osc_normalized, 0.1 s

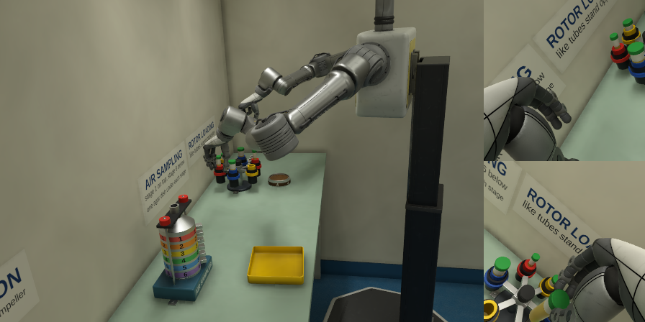R 643 -96 1118, 0 0 -100, 94 34 0, 20, tips 15 32 134, 26 69 135, 7 68 135, -11 47 60. L 600 278 1052, 0 0 -100, -96 28 0, 49, tips 13 -18 134, 25 -83 135, 7 -84 136, -11 -43 71. Base. Camera -153 1537 1589, 43 -84 -33, -90 -44 -8

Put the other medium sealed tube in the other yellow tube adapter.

[-0.052, 0.118, -0.052, 0.001, 0.004, 0.010, 0.90, 0.000, 0.000, 0.000, 0.000, 0.000, 0.000, 0.000, 0.000, 0.000, 0.000, 0.000, 0.000, 0.000, 0.002, 0.000, 0.000, 0.000, 0.000, 0.05, 0.000, 0.000, 0.000, 0.000, 0.000, 0.000, 0.000, 0.000, 0.000, 0.000, 0.000, 0.000, 0.000, 0.000, 0.000]
